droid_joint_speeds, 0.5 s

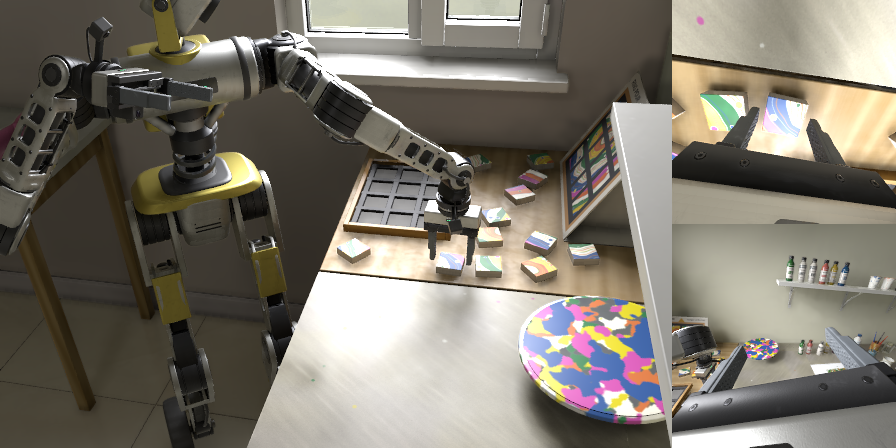R joints 64 31 -24 130 -121 68 9, 432 -43 532, 65 76 -7, 74 -60 31, 110. L joints 94 -1 129 97 90 51 -133, 350 458 31, 0 0 -100, -63 -78 0, 67. Torso joints 418. Base. Camera 1419 -150 946, -79 26 -56, 35 94 -6

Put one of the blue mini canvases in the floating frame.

[0.00, 0.00, 0.00, 0.00, 0.00, 0.00, 0.00, 0.00, -0.04, 0.02, 0.02, -0.04, 0.03, -0.02, 0.00, 0.39, 0.000, 0.000, 0.000, 0.000]
